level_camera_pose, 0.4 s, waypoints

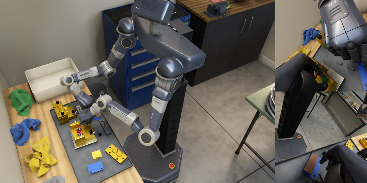R -308 1204 1056, 0 100 0, 91 0 -42, 28, tips 15 17 125, 15 76 126, 6 44 74, -10 40 66, -21 39 60. L -301 1193 933, -5 100 0, 100 5 -2, 2, tips 15 -34 124, 16 -58 126, 6 -44 67, -10 -40 59, -21 -39 53. Base. Camera 1272, 0 71 71, 100 0 0
R423801514500600500591500458028t500500500i500500500m500500500r500500500l500500500 L425798483495600500600505498002t500500500i500500500m500500500r500500500l500500500 B500500500

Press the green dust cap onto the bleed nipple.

R423801514500600500590500457027i500499500m501500498 L425798483495600500600505498004t500502500i500498500r500500501
